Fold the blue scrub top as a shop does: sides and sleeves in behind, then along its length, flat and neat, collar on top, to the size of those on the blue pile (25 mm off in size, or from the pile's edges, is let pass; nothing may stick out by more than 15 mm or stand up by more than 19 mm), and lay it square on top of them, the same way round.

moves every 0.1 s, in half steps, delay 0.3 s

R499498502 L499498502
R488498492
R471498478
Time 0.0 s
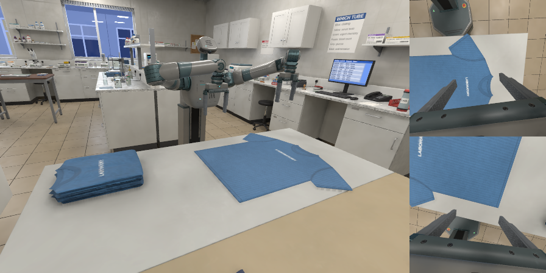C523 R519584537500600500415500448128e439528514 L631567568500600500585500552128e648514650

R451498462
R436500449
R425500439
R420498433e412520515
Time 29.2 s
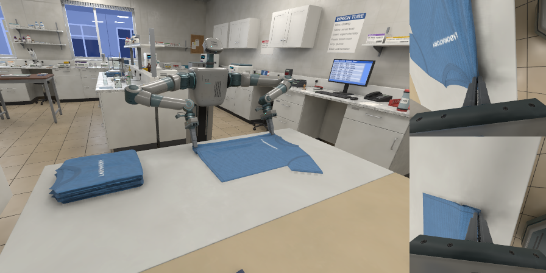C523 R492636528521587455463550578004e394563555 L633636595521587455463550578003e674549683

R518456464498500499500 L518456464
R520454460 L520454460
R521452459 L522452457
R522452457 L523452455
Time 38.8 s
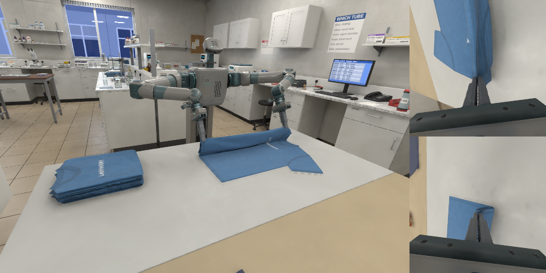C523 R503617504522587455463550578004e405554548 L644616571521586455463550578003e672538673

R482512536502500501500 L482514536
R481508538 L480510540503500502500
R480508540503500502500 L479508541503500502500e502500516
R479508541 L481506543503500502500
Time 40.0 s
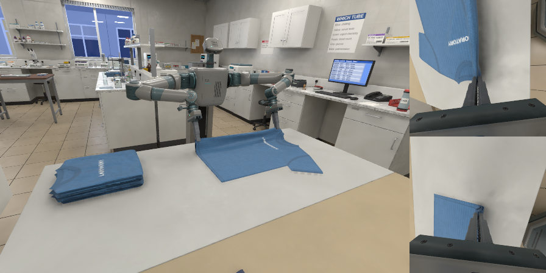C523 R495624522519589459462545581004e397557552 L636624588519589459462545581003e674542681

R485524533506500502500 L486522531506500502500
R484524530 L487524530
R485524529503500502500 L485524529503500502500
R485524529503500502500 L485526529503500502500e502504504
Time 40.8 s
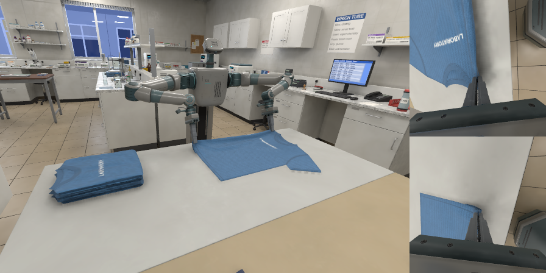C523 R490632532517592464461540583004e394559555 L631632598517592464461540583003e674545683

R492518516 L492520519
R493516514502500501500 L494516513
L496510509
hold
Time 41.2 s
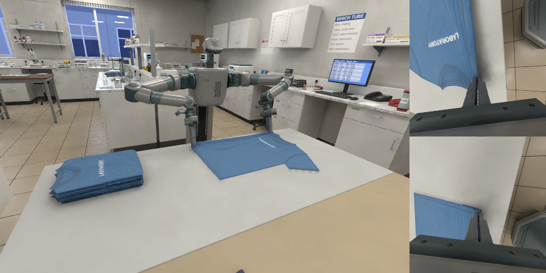C523 R489636535516592465460538583004e394561555 L630636602516593466460538584003e674547684

hold
hold
R499498502500500500522 L499498502501500498522
hold
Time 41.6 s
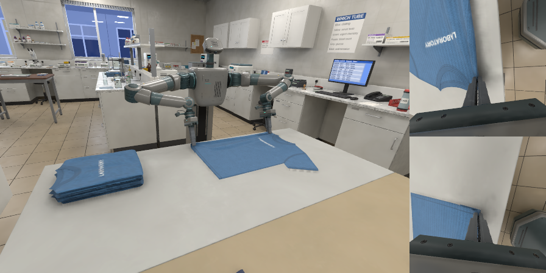C523 R488637536516593466460538584004e394561555 L630637602515593466460538584003e674548684

hold
hold
L499496502
R499496504 L498494503
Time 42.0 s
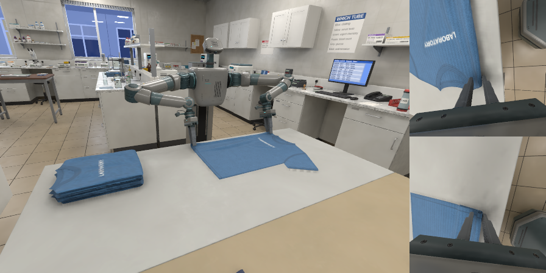C523 R488637536516593466460538584026e394561555 L630637602516593466460537584025e674548683

R497490508503500499500 L496488507503500499500
R495480511504500501500 L495480511504500501500
R493466514506500502500 L493466514506500502500
R492454516509500504500 L492454516507500504500
R495440511513500506500 L495440511511500505500e499458504
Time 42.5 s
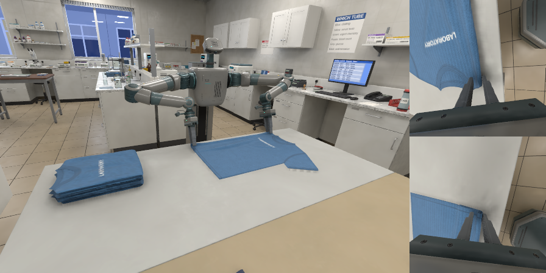C523 R488637536516593466460537584026e393561556 L629637603516593467460537584025e674547683

R499430502516500508500 L499430502516500508500
R507422486519500511500 L508424484522500510500
R514422469524500511500 L514422469525500512500
R524436454524500511500 L523436452524500511500
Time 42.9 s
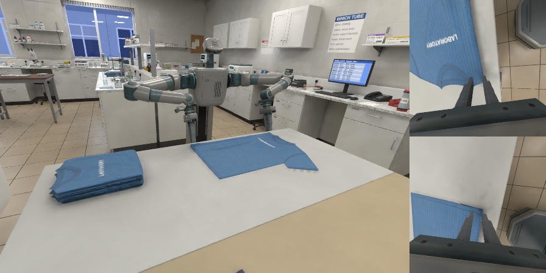C523 R487629538514595471460532586026e394556555 L628629605514595471460532586025e674541685

R529454443520500509500 L526452440519500511500
R536472430516500508500 L534470429516500508500
R541480419513500506500e570482461 L539480418513500506500e482478420
R544488411511500505500e575482461 L544488411511500505500
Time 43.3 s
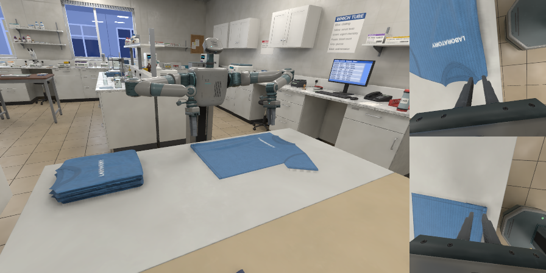C523 R489619534509598482458520589026e398551552 L631619601509598483458519589025e673535680

R541492414509500504500e572486465 L541492414508500503500
R530494438505500503500e557496473 L530494438506500502500
hold
L504498491
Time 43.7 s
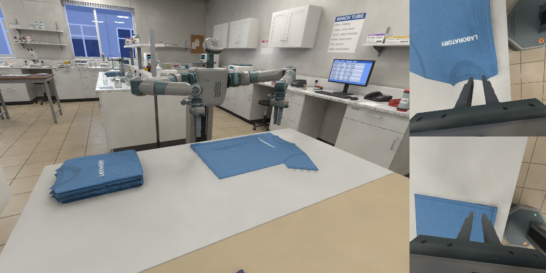C523 R496615519504600492458509590026e412548544 L637615586504600492458508590025e670531666

hold
hold
hold
hold
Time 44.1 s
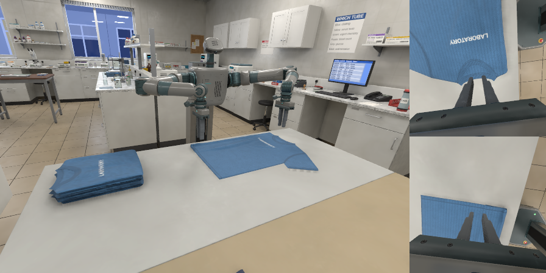C523 R499614513503600494457507590026e415548542 L640614580503600495458506590025e669530662

hold
L502498501
hold
hold
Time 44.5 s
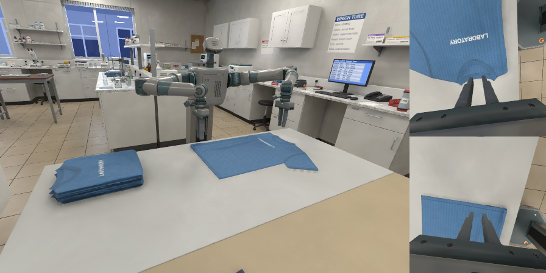C523 R499615513503600494457507590026e415548542 L640615580503600495458506590025e669530661

hold
B501500500
B508500500
B520500500
B532500500
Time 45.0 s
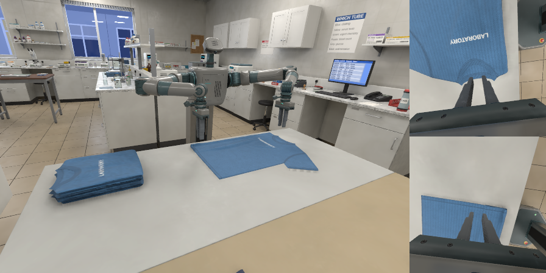C523 R499615513503600494458507590026e415548542 L640615580503600494458506590025e669530661

B539500500
B539500501
B532500501
B518500500
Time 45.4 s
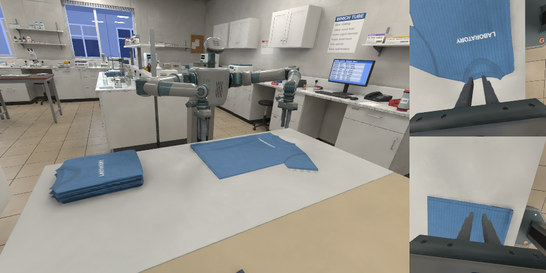C523 R504615502503600494457507590026e421548531 L646615569503600494457506590025e673531650

hold
hold
L497496505
hold
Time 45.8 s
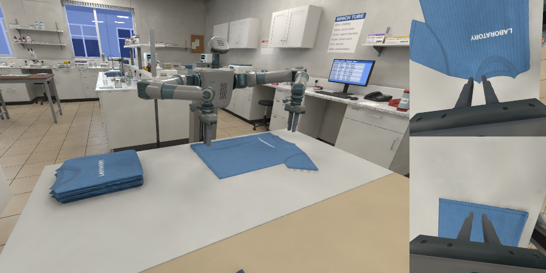C523 R508615494503600494457507590026e424548523 L650615561503600495457506590025e678530643

hold
hold
hold
hold
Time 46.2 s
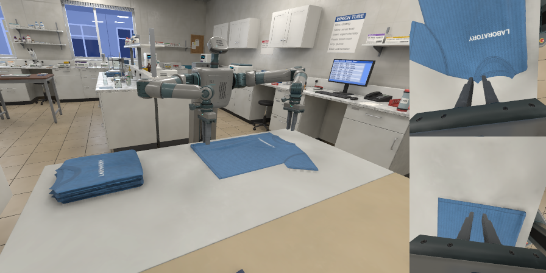C523 R508615495503600494457507590026e424548524 L649615561503600494457506590025e677530643

hold
hold
hold
R504506493500500500526 L502504494500500500526
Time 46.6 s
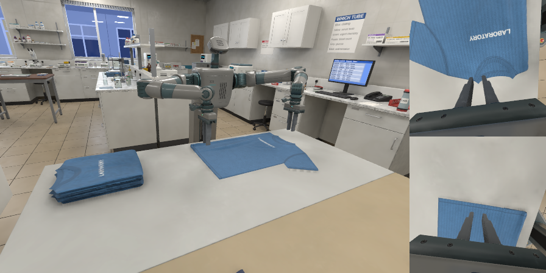C523 R508614495503600494457507590026e424548524 L649615562503600494457507590025e677530643

R507512486502500501500 L506512487502500501500
R512520475 L511520476
R517526468503500502500 L514526469503500502500
R521530461503500502500 L517530461
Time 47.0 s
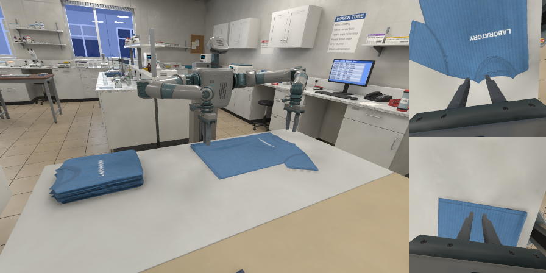C523 R508615494503600494457507590026e425548523 L649615561503600495457506590051e677531642

R524534458503500502500 L519534457503500502500
R523536455503500502500 L520536456503500502500
R523536455503500502500 L519536455503500502500
R522534457503500502500 L519534457
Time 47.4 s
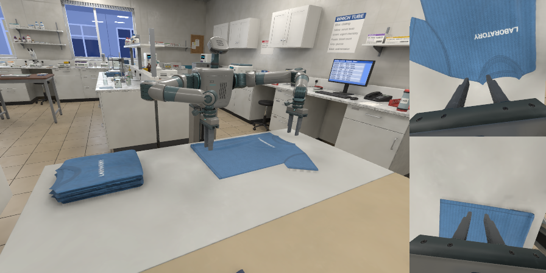C523 R511620489502600496457504590051e429550522 L652620555502600496457504590051e676533638

R521532461503500502500 L517532461502500501500
R518528466 L515526467502500501500
R514522473502500501500 L511522473
R508514484 L507512483
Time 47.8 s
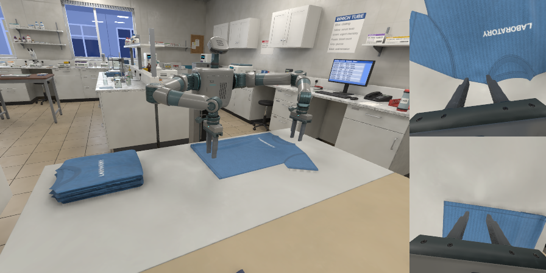C523 R515626480500600499457501590052e438554518 L655626547501600499457501590051e673537629

L503506492500500500500
hold
hold
hold
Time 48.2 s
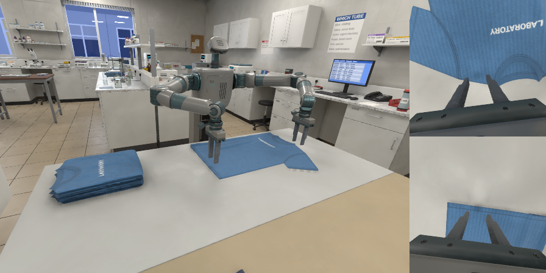C523 R517630477500600500457500590052e442555518 L657630543500600500457500590051e672539625

R499508502 L501508503
R499518502 L499518504
R498532503 L498532506e497514491
R499538504 L497538505
R499538504499500497500 L497538505
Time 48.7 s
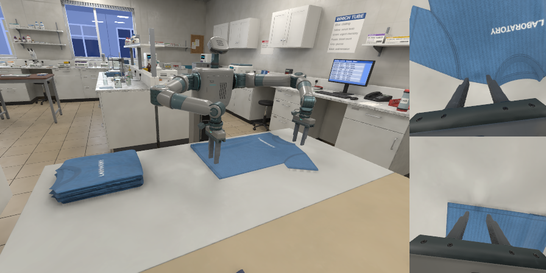C523 R517630477500600500457500590052e443556517 L657630543500600500457500590051e672540625

R497534505 L497532505
R497522505 L498522503
hold
hold
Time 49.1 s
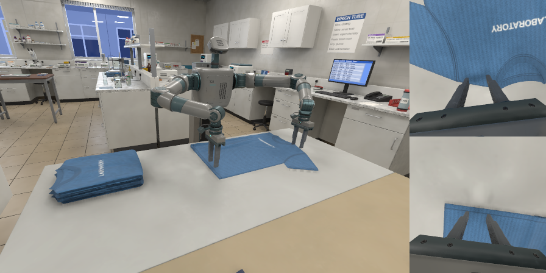C523 R517636477500600500457500590052e442559518 L657636544500600500457500590051e671543624

L501498503
hold
hold
hold
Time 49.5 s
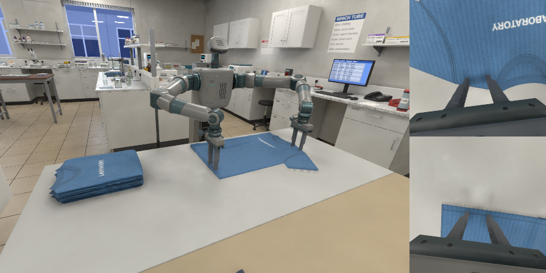C523 R517639477501600500457500590052e442560518 L657639544500600500457500590051e671544624

hold
L499496502
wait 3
R499500502 L499500502
R499502502 L499502502
R499504502 L499504502
R499506502 L499506502
R499506502 L499506502
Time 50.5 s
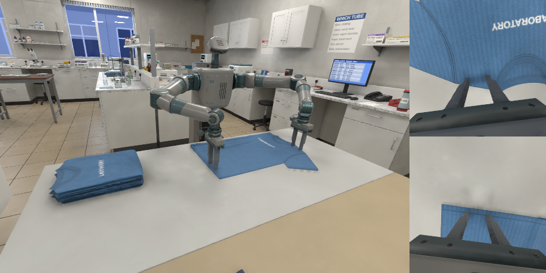C523 R517639477501600500457500590052e442560518 L657639544500600500457500590051e672544624

R499508502 L499506502
R499508502 L499506502
L499506502
L499508502
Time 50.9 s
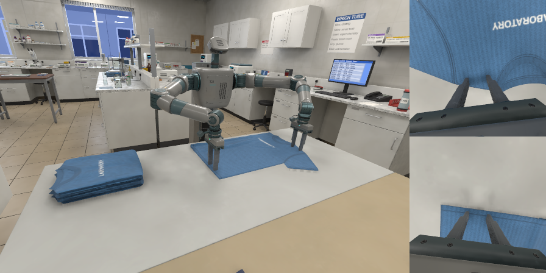C523 R517640477501600500457500590052e442560518 L657640544500600500457500590051e671544624

L499506502
hold
hold
R499504502500500500495 L499506502501500498495
hold
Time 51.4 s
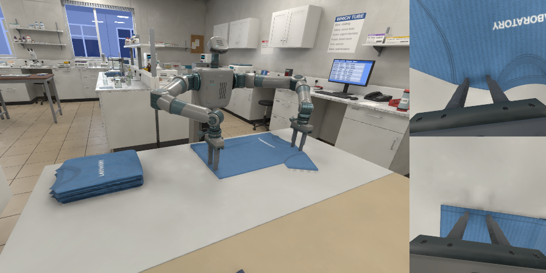C523 R517640477501600500457500590052e442561518 L657640544500600500457500590051e671545624

L499504502
R499506502500500500495
hold
R499504502500500500495 L498504503500500500495
hold
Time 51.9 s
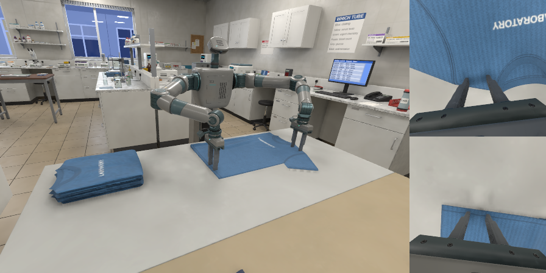C523 R517640477501600500457500590042e442561518 L657640544500600500457500590051e671545623

R499504502500500500495 L498506503500500500495
hold
R499504502500500500495 L499504502500500500495
hold
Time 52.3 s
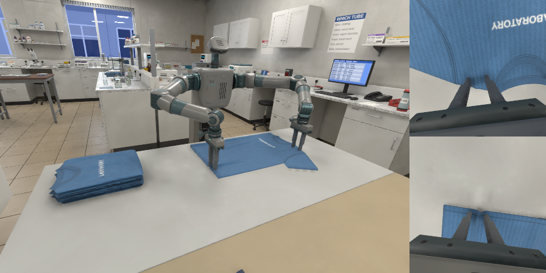C523 R517640477501600500457500590032e443561518 L657640544500600500457500590037e671544623

R499506502500500500495 L499504502500500500495
L499506502
R499504502500500500495 L501506503500500500495
hold
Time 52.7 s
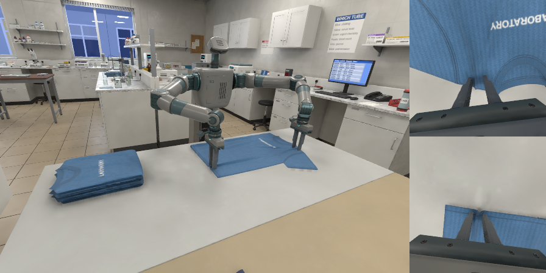C523 R517640477501600500457500590022e443561518 L657640544500600500457500590028e671545623

R499504502500500500495 L501504503500500500495
R499506502
R499506502500500500496 L498506503500500500495
hold
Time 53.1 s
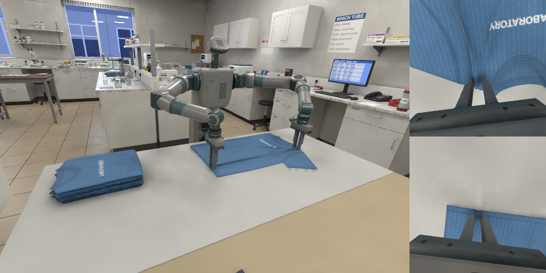C523 R517640477501600500457500590013e443561518 L657640544500600500457500590018e671545623

R497504501500500500497 L498506503500500500495
hold
R497504501500500500497 L501504503500500500497
hold
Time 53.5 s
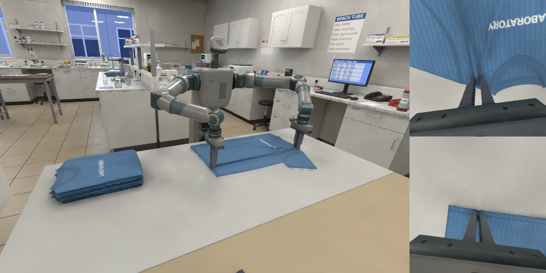C523 R517640477501600500457500590004e443561518 L657640544500600500457500590009e671545624

R499506502 L501506503500500500497
R499506502500500500504
hold
R497504501 L499506504501500498504
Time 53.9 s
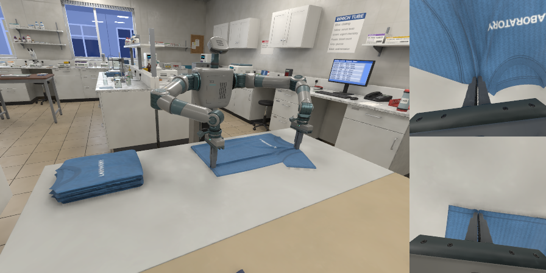C523 R517640477501600500457500590004e442561518 L657640544500600500457500590004e671545624

hold
hold
R497506501
hold
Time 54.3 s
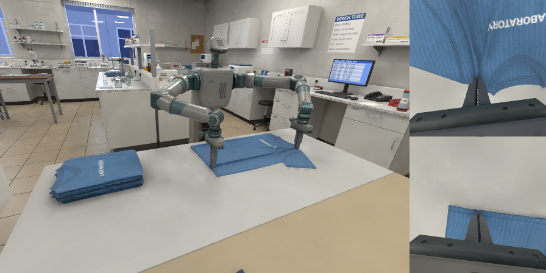C523 R517640477501600500457500590004e442561518 L657640544500600500457501590003e671545624

hold
R499504502
hold
hold
R497506501
hold
hold
R497504501
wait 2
R497498505 L498498506
R494490508 L496490509
R492480512 L495480514
R490470515 L493470517
